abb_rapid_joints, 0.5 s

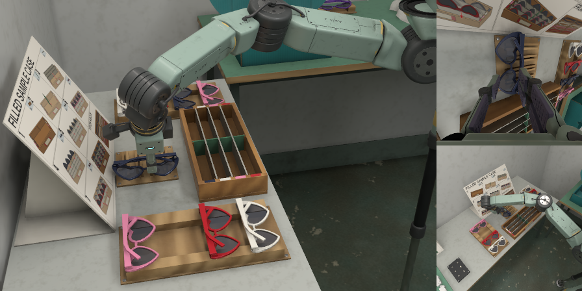R joints -1 105 -104 62 -93 106 44, 817 212 70, 13 -49 -86, 21 -84 51, 34. Torso joints 619. Base. Camera 583 1171 693, 8 -85 -52, -100 -7 -3
MoveAbsJ [-0.6,104.8,-103.9,62.0,-92.6,106.5,43.5], vmax, fine, tool0;
g_MoveTo 34.5;
Set_torso [618.8];
Set_base [0.0,0.0,0.0];

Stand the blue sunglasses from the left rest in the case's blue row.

MoveAbsJ [-10.5,106.2,-113.0,59.8,-91.6,111.3,47.7], vmax, fine, tool0;
g_MoveTo 22.5;
Set_torso [618.0];
Set_base [-0.1,0.2,0.0];
